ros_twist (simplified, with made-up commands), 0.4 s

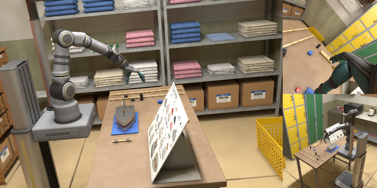R 428 231 188, 2 -1 -100, 100 -4 2, 81, tips 12 -10 103, 20 89 104, 6 89 105. Base. Camera 495 -1365 728, -2 93 -36, 100 -1 -9

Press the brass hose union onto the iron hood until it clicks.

twist: {linear: {x: 0.042, y: -0.031, z: -0.026}, angular: {x: 0.00, y: 0.00, z: 0.00}}
gripper: {position: 0.079}
thumb: {thumb_x: -0.002, thumb_y: 0.021, thumb_z: 0.003}
index: {index_x: 0.000, index_y: -0.007, index_z: 0.001}
middle: {middle_x: 0.000, middle_y: -0.011, middle_z: 0.000}
cmd_vel: {linear: {x: 0.000, y: -0.001}, angular: {z: 0.000}}
